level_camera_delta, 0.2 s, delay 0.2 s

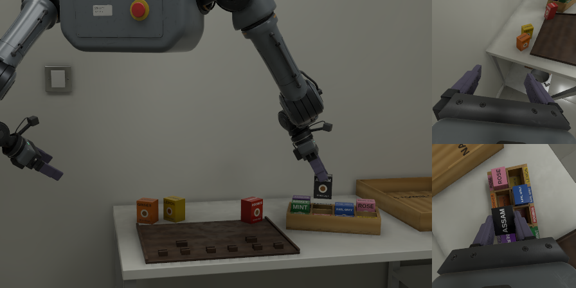R 341 413 1877, 48 87 -9, -18 0 -98, 43. L -483 369 1763, 60 56 58, 51 30 -81, 94. Base. Camera 568, 0 17 99, 100 -1 0

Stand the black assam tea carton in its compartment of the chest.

R501516501500500500498 L500500500 B500500500
